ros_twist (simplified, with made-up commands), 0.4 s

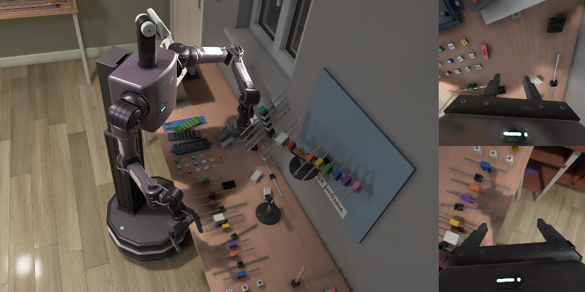R 436 -399 109, 45 -19 -88, -39 -92 0, 110. L 454 163 117, 6 -19 -98, 93 38 -1, 50. Base. Camera 706 -1079 1448, -19 66 -73, 93 37 9

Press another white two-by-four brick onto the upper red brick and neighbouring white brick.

right_twist: {linear: {x: 0.001, y: -0.001, z: -0.001}, angular: {x: 0.00, y: 0.00, z: 0.00}}
right_gripper: {position: 0.110}
left_twist: {linear: {x: 0.197, y: -0.128, z: -0.038}, angular: {x: -0.08, y: -0.03, z: -0.03}}
left_gripper: {position: 0.050}
cmd_vel: {linear: {x: 0.000, y: 0.000}, angular: {z: 0.000}}
